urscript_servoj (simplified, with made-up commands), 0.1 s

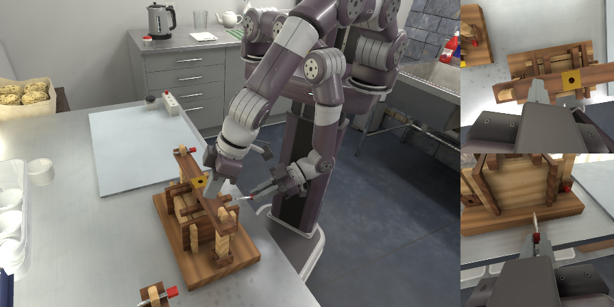R joints -64 84 15 73 108 -64 -18, 379 32 52, 68 -56 -47, -57 -81 14, 13. L joints -13 46 24 67 23 29 -53, 585 21 211, 22 -25 -94, -74 -67 0, 0. Torso joints 841. Base. Camera 964 335 673, -67 -46 -58, -59 81 4
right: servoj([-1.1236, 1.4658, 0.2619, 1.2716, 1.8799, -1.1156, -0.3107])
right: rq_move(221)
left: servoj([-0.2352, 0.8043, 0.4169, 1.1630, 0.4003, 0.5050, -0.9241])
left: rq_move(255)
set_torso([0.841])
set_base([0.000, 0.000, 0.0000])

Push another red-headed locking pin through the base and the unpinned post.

right: servoj([-1.1076, 1.5198, 0.1824, 1.1448, 1.8766, -1.1088, -0.4405])
right: rq_move(255)
left: servoj([-0.2350, 0.8045, 0.4171, 1.1628, 0.4013, 0.5051, -0.9252])
set_base([0.000, 0.000, -0.0001])
